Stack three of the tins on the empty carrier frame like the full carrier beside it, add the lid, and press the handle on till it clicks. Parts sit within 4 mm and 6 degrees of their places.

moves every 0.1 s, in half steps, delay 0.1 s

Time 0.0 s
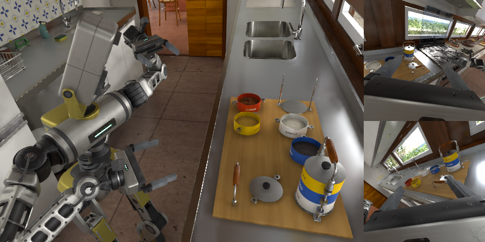C537 R476627387588510546542530414110e374647320 L475592475560516422420505440110e457643555

hold
B500500498
B500500492
B500500484
B500500476
B500500469
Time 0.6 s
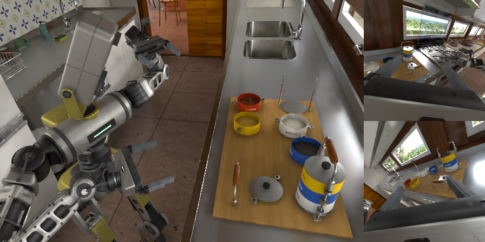C537 R473627383590511542538530412110e369647321 L476592472556516419418505444110e462643553

B500500462
R498500499 L501500498 B500500455
B500500448
B500500441
B500500436
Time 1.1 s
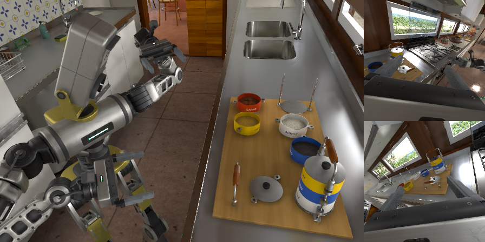C537 R461627371596511526522530407110e347647328 L480592457541516410409505459110e480643539

B500500432
B500500428
B500500423
R498500499 B500500420
L498500499 B500500418
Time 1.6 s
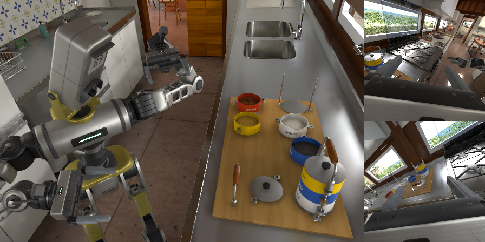C537 R437627356599511498495530405110e316647346 L480592434515516402401505486110e502643513

B500500417
B500500417
B500500417
B500500417
B500500419
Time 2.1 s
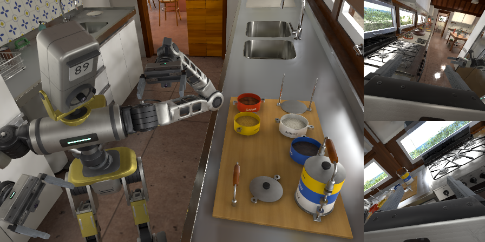C537 R407627348594511468466530411110e289647376 L472592408484516403402505517110e518643477

B500500421
B500500424
B500500428
B500500433
R501500498 L502500501 B500500438
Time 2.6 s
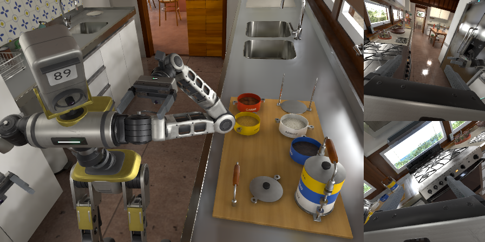C537 R378627349580511441441530425110e274647409 L457592388455516412411505546110e522643442

B500500443
B500500449
R502500501 B500500456
B500500463
B500500470
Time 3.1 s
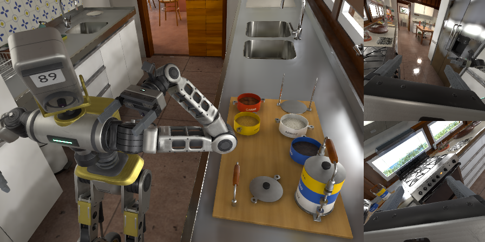C537 R363627353570510429430530435110e270647432 L447592379442516420420505559110e519643419

B500500477
L502500501 B500500486
R501500498 B500500494
B495500498
B486500497
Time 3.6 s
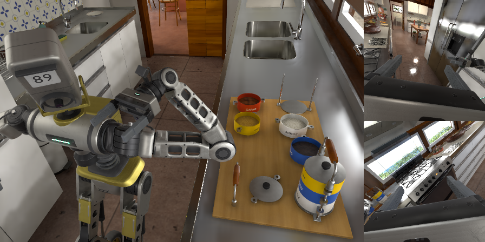C537 R359627356566511426427530439110e269647438 L444592377438516423423505563110e518643414

B473500495
B462500493
B452500492
B444501490
B439501489
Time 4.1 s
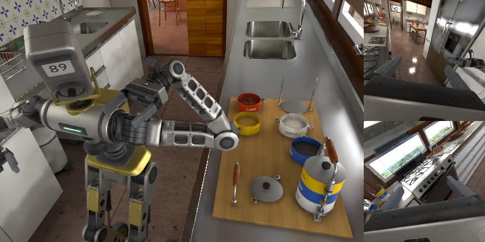C537 R364627376564511424425530441110e277647461 L450592395436516425424505565110e525643430

B436501488
B435500488
B436501489
B440501489
B447501490
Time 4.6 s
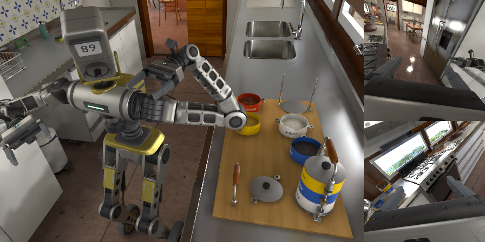C537 R374627410561510421422530444110e291647498 L461592426433516428427505568110e537643457

B455500492
B465500494
B476500495
B488500498
B497500502
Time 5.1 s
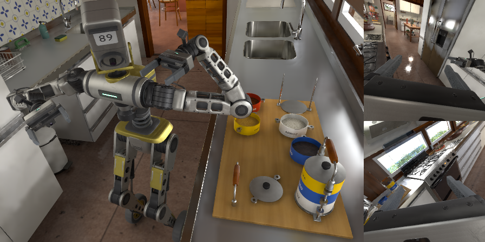C537 R380627426559510420421529446110e298647517 L467592440431516429429505570110e544643470

R499502497 B501500509
B501500517
B500500526
B499500534
L502500501 B499500542
